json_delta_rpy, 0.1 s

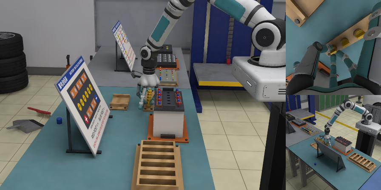R 489 -360 38, 0 0 -100, -100 9 0, 19, tips 0 -17 146, 113 -37 129, 10 14 147, -10 14 146, -111 -36 131. Base. Camera 587 1311 684, -4 -94 -34, -100 4 1

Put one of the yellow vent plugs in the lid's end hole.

{"arm": {"grip": 0.05, "thumb": {"thumb_x": 0.0, "thumb_y": 8.5, "thumb_z": 1.2}, "index": {"index_x": 2.0, "index_y": -0.5, "index_z": -2.1}, "middle": {"middle_x": -4.1, "middle_y": -4.9, "middle_z": 0.2}, "ring": {"ring_x": 4.3, "ring_y": -5.2, "ring_z": -0.2}, "little": {"little_x": -1.8, "little_y": 0.0, "little_z": -1.6}}}
